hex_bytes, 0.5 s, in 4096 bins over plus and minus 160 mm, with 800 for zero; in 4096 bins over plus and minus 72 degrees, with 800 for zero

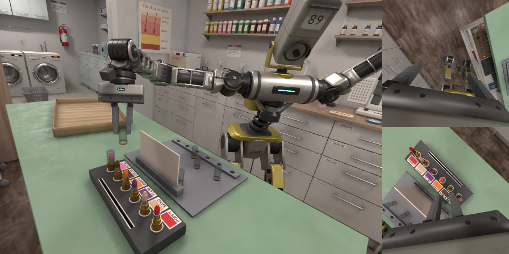R -166 218 484, 6 95 -31, -99 1 -16, 21. L 644 93 588, 0 100 0, -100 0 -6, 110. Base. Camera 398, 3 37 93, 100 -9 0

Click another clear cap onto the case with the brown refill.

8258989B88017EB7FEFEE800800800800800800000800800800
